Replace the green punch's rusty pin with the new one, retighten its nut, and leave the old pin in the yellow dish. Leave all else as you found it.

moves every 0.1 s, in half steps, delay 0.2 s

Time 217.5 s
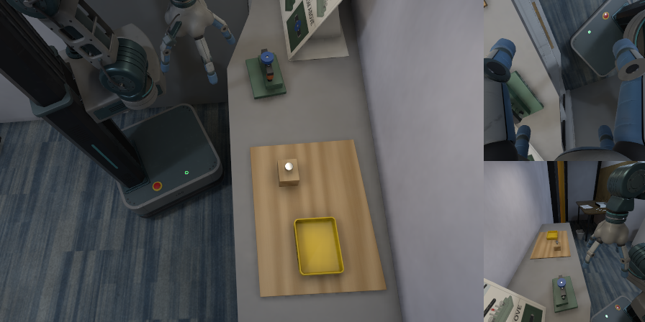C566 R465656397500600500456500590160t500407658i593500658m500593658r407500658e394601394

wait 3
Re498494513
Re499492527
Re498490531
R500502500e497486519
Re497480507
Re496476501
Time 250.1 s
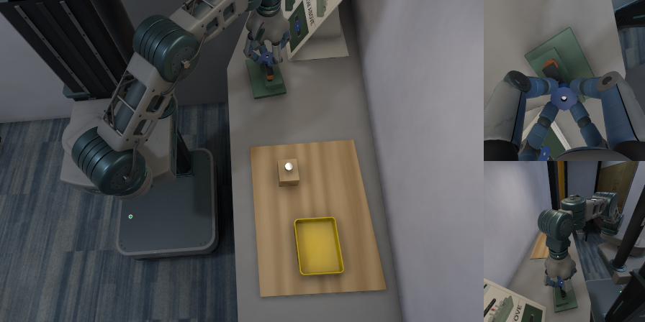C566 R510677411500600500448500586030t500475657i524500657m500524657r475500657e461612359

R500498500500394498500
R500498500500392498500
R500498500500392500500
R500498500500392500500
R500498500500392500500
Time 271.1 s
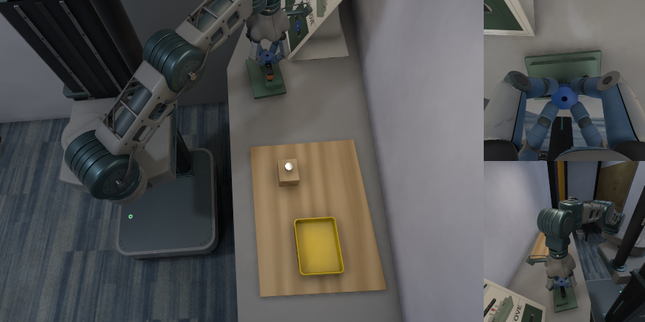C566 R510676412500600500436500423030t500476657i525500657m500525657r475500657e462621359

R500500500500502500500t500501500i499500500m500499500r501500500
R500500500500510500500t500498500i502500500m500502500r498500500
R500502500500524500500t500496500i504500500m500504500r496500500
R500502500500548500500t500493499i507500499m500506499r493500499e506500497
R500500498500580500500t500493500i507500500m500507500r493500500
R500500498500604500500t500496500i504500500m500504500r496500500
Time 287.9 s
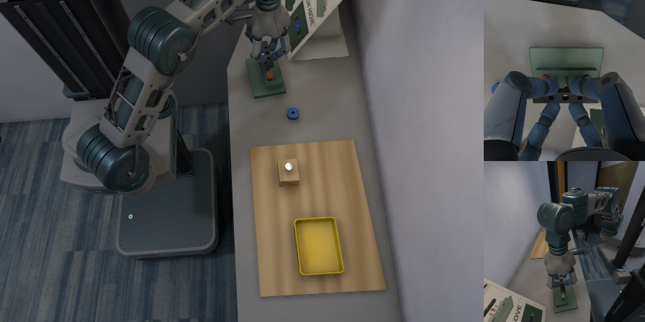C566 R510672411500600500557500582026t500477656i523500657m500522657r478500657e460607359

R486506378e455478417
R484518379e454486423
R486532389
R489558423
R494582458
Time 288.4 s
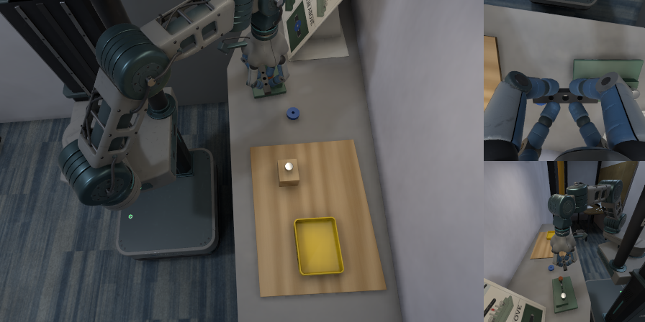C566 R507672384501600500557500582026t500477656i523500657m500522657r478500657e450602340

R499584486
R499572494
R498552498
R500536500
R500524500
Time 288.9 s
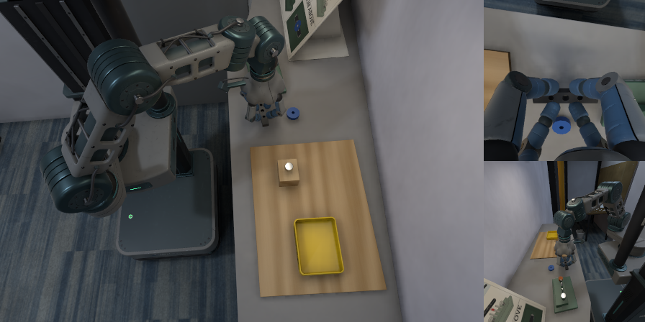C566 R506691373500600500557500582026t500477656i523500657m500522657r478500657e448604336

R500518498
hold
hold
hold
R500500500t500504498i492500497m500493497r506500497
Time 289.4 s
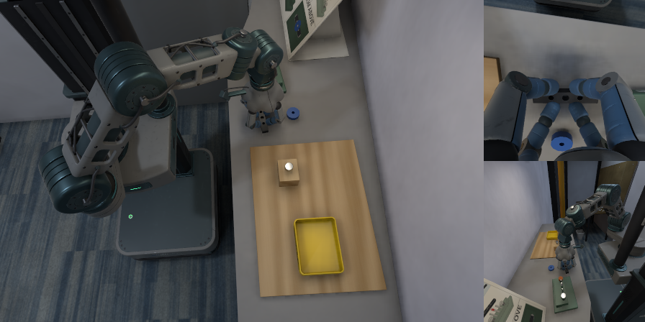C566 R506697373500600500557500582026t500477656i523500657m500522657r478500657e449606336

Rt500499500i499500500m500499500r499500500
R500498500t500498500i502500500m500502500r498500500
Rt500496500i504500500m500504500r496500500
Rt500494500i507500500m500507500r493500500
Rt500493501i508500500m500508500r493500500
Rt500497501i505500500m500505500
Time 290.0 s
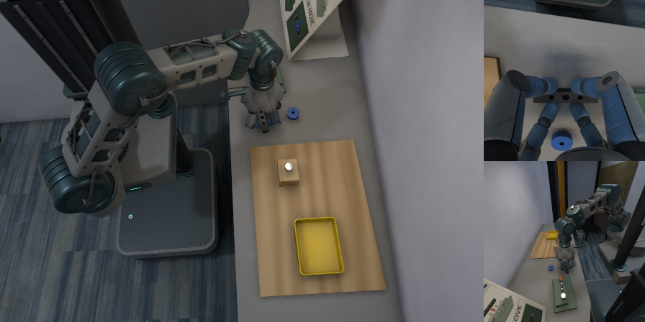C566 R506697373500600500557500582032t500474656i525500657m500525657r475500657e449606336

Ri502500500
R500498502
R500496502
R500488500
R500474498
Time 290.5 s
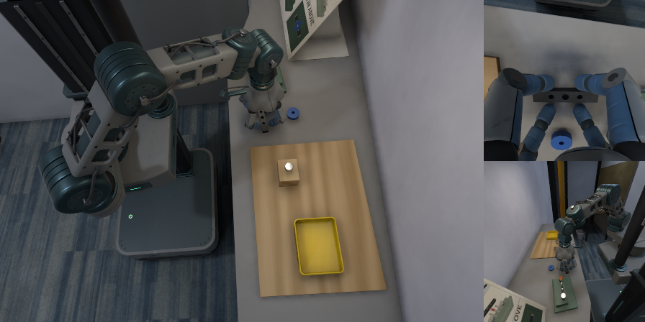C566 R506697373500600500557500582044t500469657i532500657m500532657r468500657e449606336

R498452498
R498428500
R502408508
R504400522
R509418547
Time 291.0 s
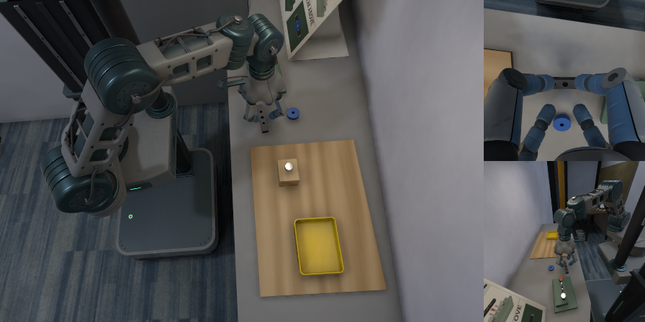C566 R506685373501600500557500582044t500469657i532500657m500532657r468500657e447602335

R517452578
R520484594e545526561
R520502592e543534563
R515506575e535526552
R511506557
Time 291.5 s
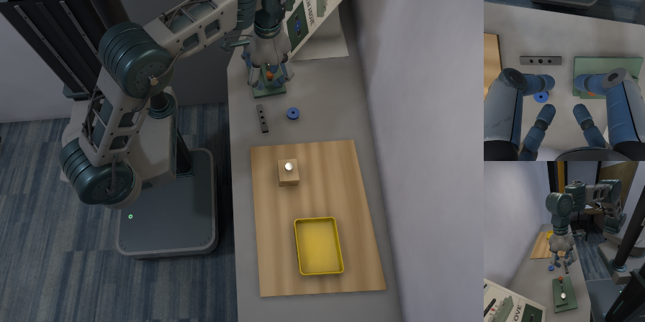C566 R510670390500600500557500582044t500469657i532500657m500532657r468500657e452602343

R508506539
R505504524
R502502512
hold
hold
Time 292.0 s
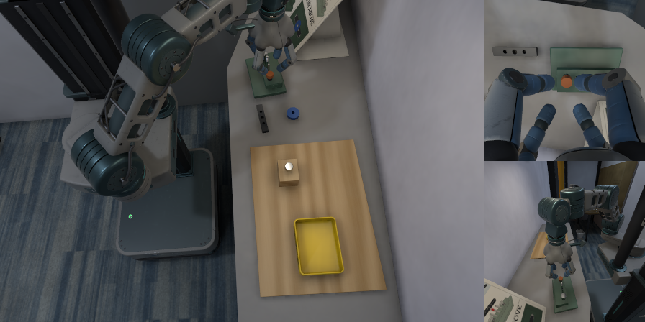C566 R512672401500600500557500582044t500469657i532500657m500532657r468500657e459606352

hold
R498518502
R498538502
R500550502
R500550500
R498542500
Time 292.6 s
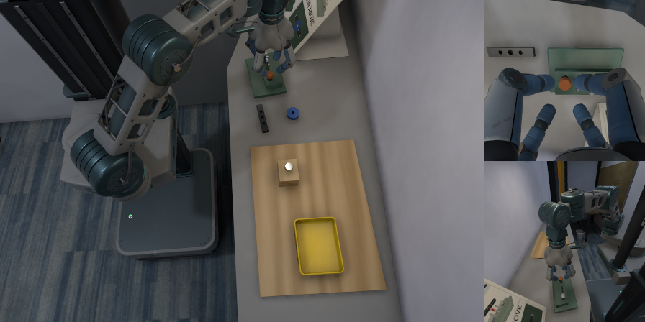C566 R512676402500600500557500582044t500469657i532500657m500532657r468500657e459607353

R498530500
R500514500
hold
R500500498
hold
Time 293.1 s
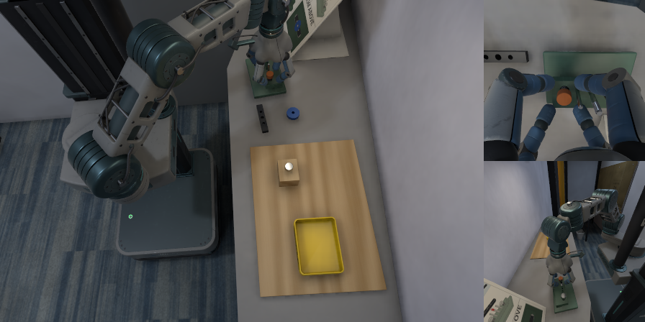C566 R512685402500600500557500582044t500469657i532500657m500532657r468500657e459610354

hold
Rt500505500i495500500m500495500r504500500
hold
Rt500505500i495500500m500495500
Rt500505500i495500500m500495500r504500501
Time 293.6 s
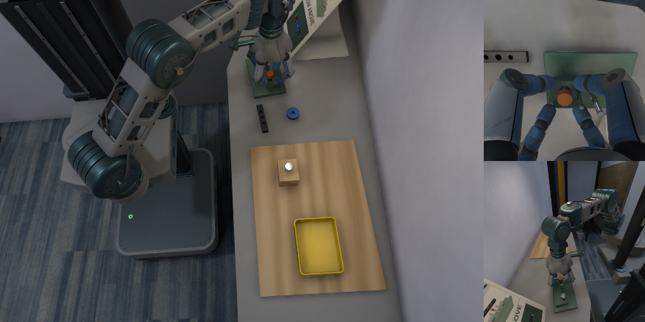C566 R512685402500600500557500582039t500471657i530500657m500530657r470500657e459610353

Rt500505500i495500500m500495500r504500501
Rt500505500i495500500m500495500r504500500
Rt500505500i495500500m500495500r505500500
Rt500505500i495500500m500495500r506500500
Rt500505500i495500500m500495500r505500500
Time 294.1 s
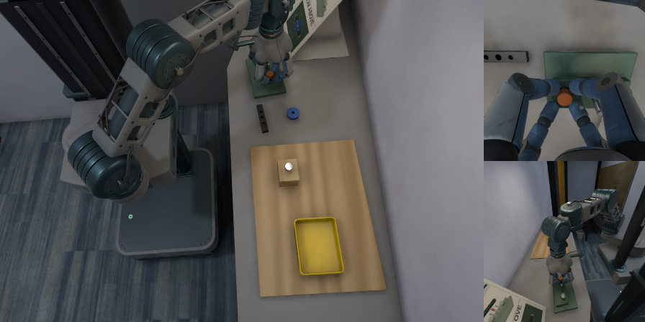C566 R512685402500600500557500582024t500479657i522500657m500522657r476500658e459610353

Rt500505500i495500500m500495500r505500500
Rt500500499i499500500m500500499r505500500
R500500500t500499499m500500499r505500500
Rt500505498i494500497m500494497r504500498
Rt500509497i489500495m500489496r507500496
Rm500489496r508500495
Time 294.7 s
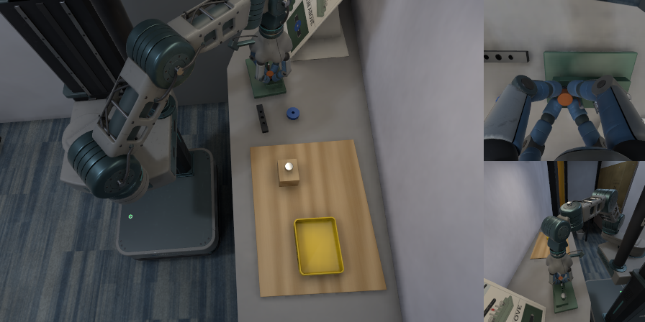C566 R512685402500600500557500582019t500482657i519500658m500520658r482500658e459610353

Ri489500495m500489496
R500490500
R500472500
R500456500m500489495
R500448500i489500495r509500496
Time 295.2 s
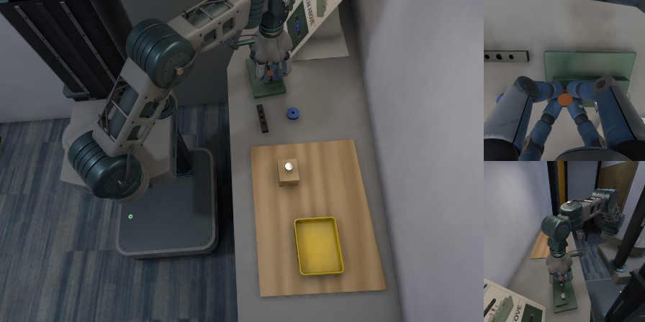C566 R512684402500600500557500582016t500484658i518500658m500518658r483500657e459610353

R500436498m501488495
R501420496r509500495
R506426468500502502500t500508496i488500494m501487494r510500495
R516454424500504502500t500509496i486500493m501486493r511500494e495472452
R524482385500506500500m501486493
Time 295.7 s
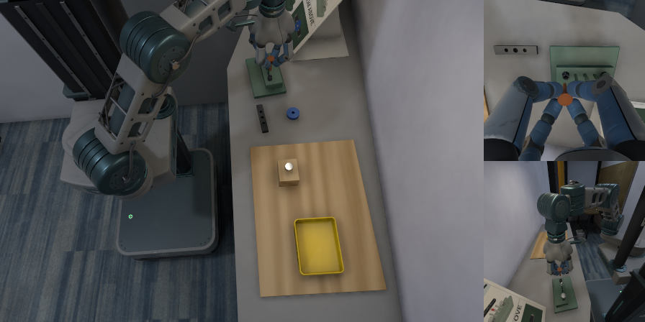C566 R512667401500600500557500582015t500484658i518500658m500518658r483500657e459605353

R524496373500506500500m501486493
R524502375498506500500m501486493
R526504375498506500500
R526504375500506500500
R524504373500506500500
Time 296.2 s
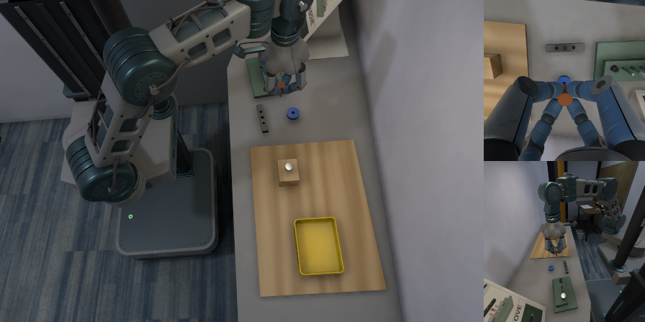C566 R518663371500600500561500579015t500484658i518500658m500518658r483500657e456600337

R524504375498506500500
R527504377498506500500
R526504375500506500500
R526504373500506500500
R524502373500506498500m501486493
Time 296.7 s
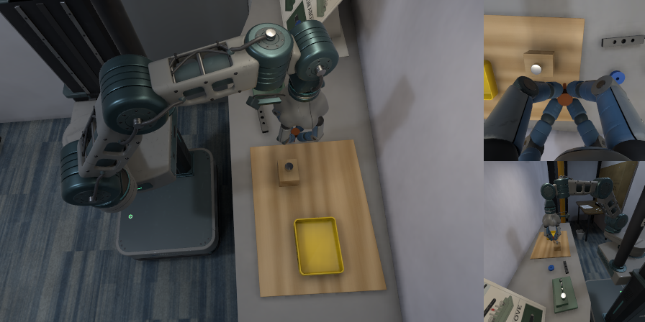C566 R525664338500600500565500576015t500484658i518500658m500518658r483500657e455599323

R524504375498506498500m501486493
R524504375498506500500m501486493
R526504375500506500500m501486493
R527506378500506498500m502486493
R522508386500506498500m502486493
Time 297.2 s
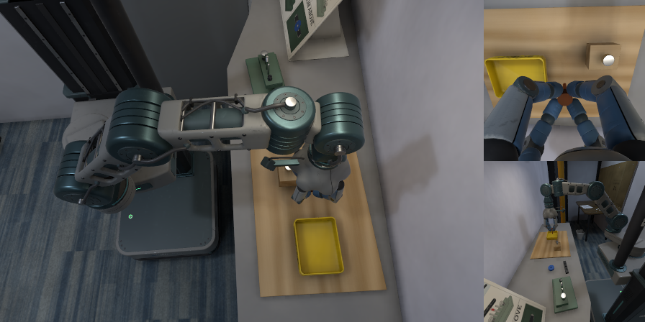C566 R532665305499600500569500573015t500484658i518500658m500518658r483500657e459603310

R518518407m502486493e533518469
R514536436500504500500m502486493e523510481
R510542466m502486493
R506534487m502486493
R502520498m502486493
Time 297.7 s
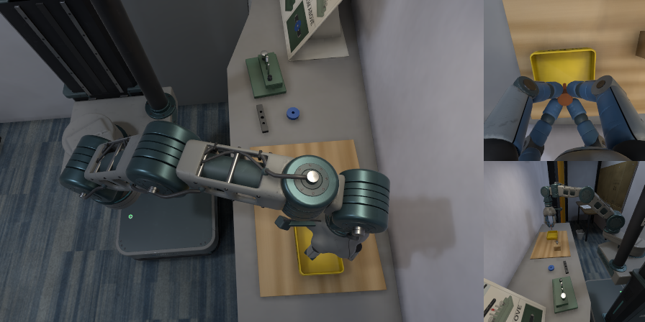C566 R536671280499600501572500570015t500484658i518500658m500518658r483500657e467609300

Rm502486493
Rm502486493
Rm502486493
Rm502486493
R500500498500500498500m502486493
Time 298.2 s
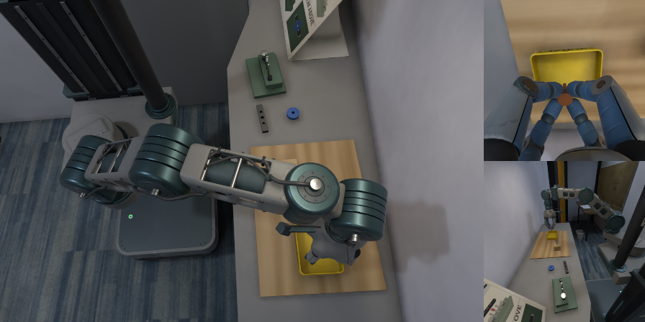C566 R537675279500600500572500570015t500484658i518500658m500518658r483500657e468610299

R498502498499500494500m502486493
R496506499500500488500m502486493
R494512501500500478500m502486493
R492518502500500467500m502486493
R488520502501500461500m502486493
R489522504500500459500m502486493
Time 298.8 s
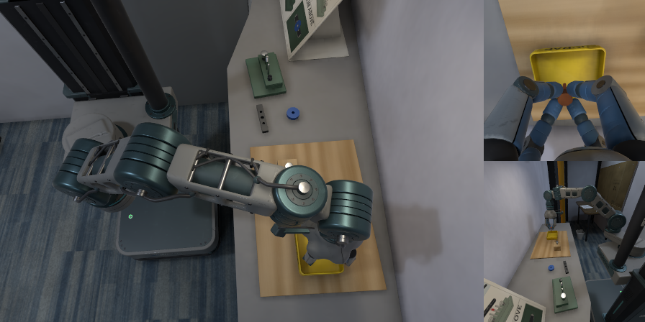C566 R537676279509600499572494570015t500484658i518500658m500518658r483500657e461607298

R491524504501500463500i485500493m502486493
R491524504500500467500m502486493
R493526504501500475500i486500493m502486493
R494528501501498484500m502486493
R498526500500498492500m502486493
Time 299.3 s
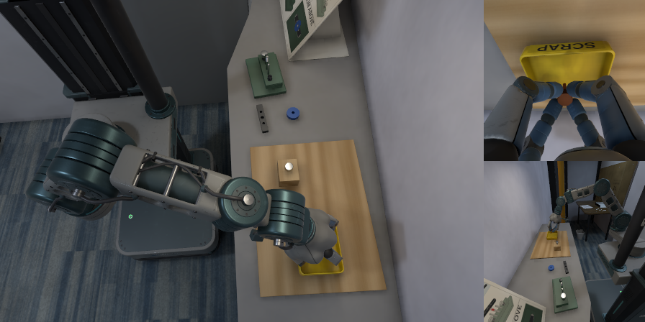C566 R535682280540592499566472570015t500484658i518500658m500518658r483500657e443600296

R500518500m502486493r510500495
R500508500m502486493
Rm502486493
R500500498m502486493
Rm502486493
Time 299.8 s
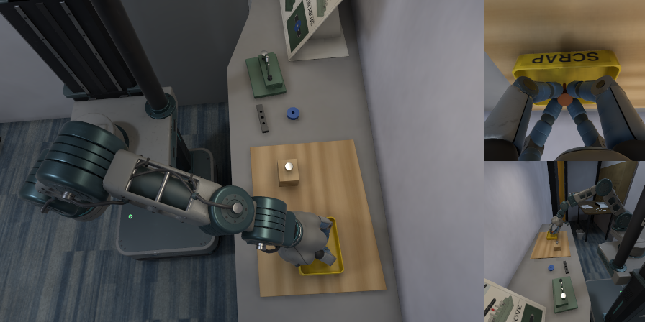C566 R535688280547588499563467570015t500484658i518500658m500518658r483500657e440600295

Rm503486493
Rt500504498i493500497m501493497r505500498
Rt500501500i499500500m500500501r501500500
Rt500498500i502500500m500502500r498500500
Rt500496500i504500500m500504500r496500500
Rt500489499i510500499m500510499r489500499
Rt500484499i514500499m500514499r486500500
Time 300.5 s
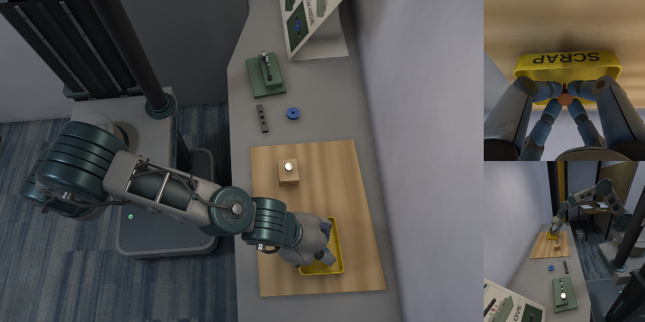C566 R535688280547588499563467570018t500483658i519500659m500520659r482500658e440600295

Rt500489500i510500499m500510499r489500500
hold
Rm500501500r498500500
hold
R500498500
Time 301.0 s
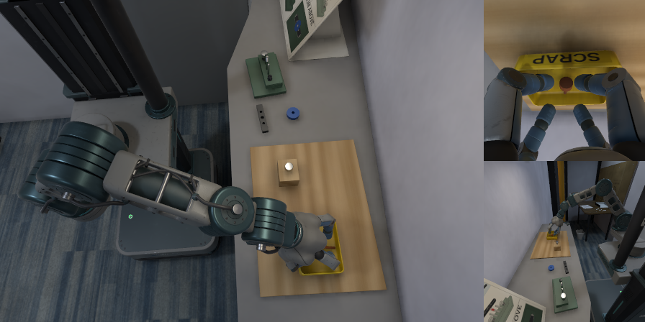C566 R535688280547588499563467570046t500467658i532500657m500533657r468500657e440600295

R500496500
R500486500
R498470500
R499448504
R498424509500500502500
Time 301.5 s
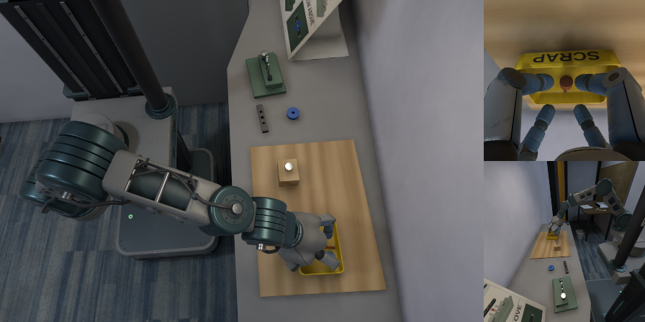C566 R535686280547588499563467570046t500467658i532500657m500533658r467500657e439599295

R492422532498498511500
R483442569496492521500
R477470602496488529500
R475492613496488533500
R473504613497488535500
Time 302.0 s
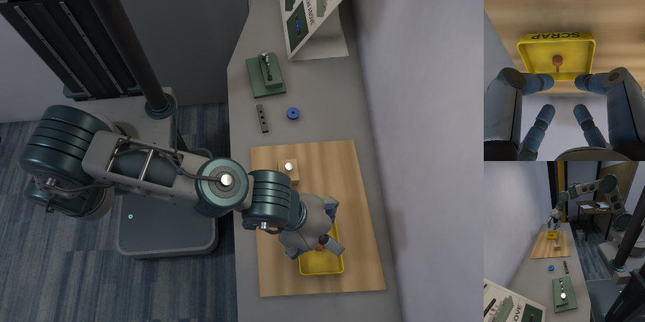C566 R533670287541591499564472572046t500467658i532500657m500533658r467500657e437595300

R475510609497488535500
R477510598498488531500
R478508586499490527500e535516534
R483506567500492522500e532514526
R487506547499494516500e529510523
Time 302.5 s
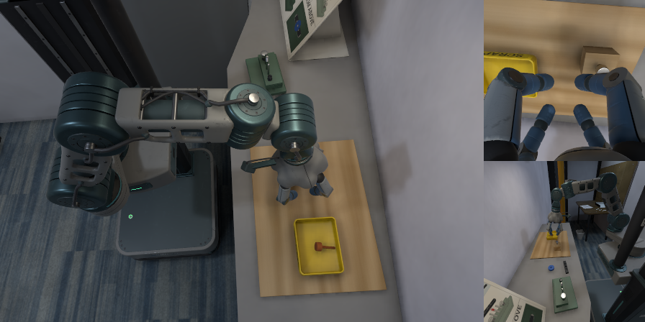C566 R526671315513599500561492579046t500467658i532500657m500533658r467500657e446594312

R492504532500496510500
R494502520501498506500
hold
R500500502
hold
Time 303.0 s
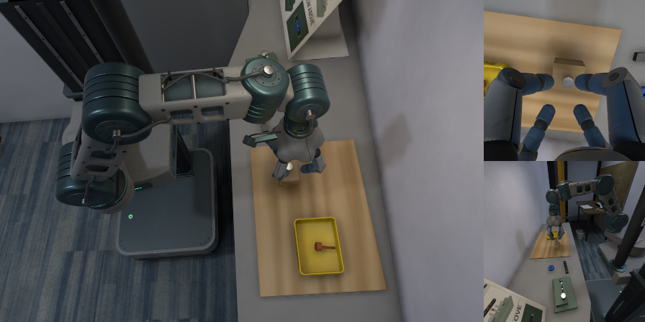C566 R522672327501600500557500582046t500467658i532500657m500533658r467500657e451596317

hold
R496516503
R495532505
R495544505
R496544503
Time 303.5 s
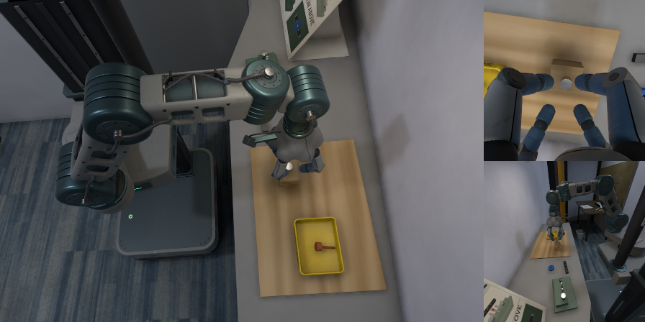C566 R522674327500600500557500582046t500467658i532500657m500533658r467500657e451596317

R498536502
R500524500
hold
R500504498
hold
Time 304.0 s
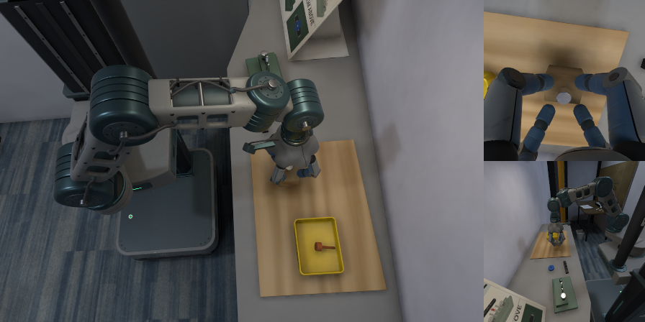C566 R521683328500600500557500582046t500467658i532500657m500533658r467500657e452598317

hold
Rt500505500i496500500m500495500r505500500
hold
Rt500506500i496500500m500495500r505500500
Rt500506500i496500500m500495500r505500500
Rt500506500i496500500m500495500r505500500
Rt500506500i496500500m500495500r505500500
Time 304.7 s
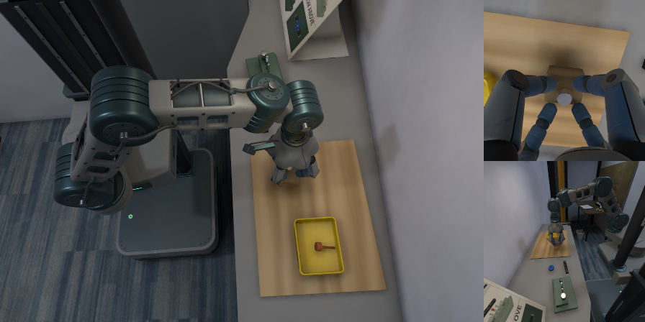C566 R521683328500600500557500582037t500472658i529500657m500528658r472500657e453598317

Rt500506500i496500500m500495500r505500500
Rt500506500i496500500m500495500r505500500
Rt500506500i496500500m500495500r505500500
Rt500501500i496500501m500495500r505500500
Rt500500499i496500500m500499500r505500500
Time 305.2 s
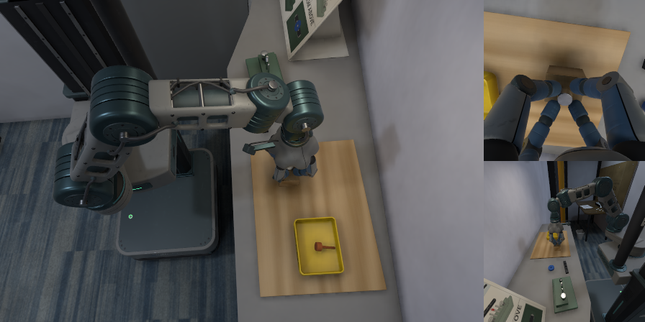C566 R521683328500600500557500582020t500482658i523500657m500521658r479500658e452598317

Ri495500500r501500500
Ri494500500
Rt500505498i496500498m500493497r505500497
Rt500508497i492500496m500488495r511500495
Ri492500495
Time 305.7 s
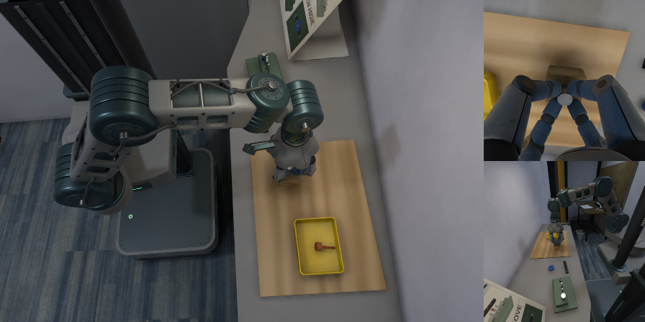C566 R521683328500600500557500582019t500482658i519500658m500520658r482500658e452598317

R498490500
R498474502
R500458500
R500448500
R499438506
